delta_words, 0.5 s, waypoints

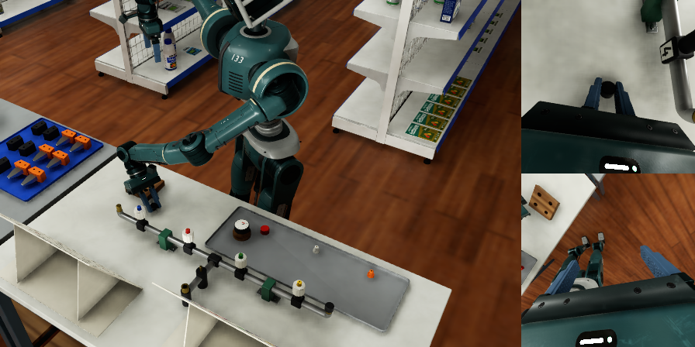R -381 901 1747, 0 100 0, -44 0 90, 110. L -355 1268 1319, 38 82 -42, -75 0 -66, 24. Base. Camera 2127, 1 65 76, 100 -1 0

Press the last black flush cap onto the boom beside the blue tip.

L down 3 close 11 B500500500
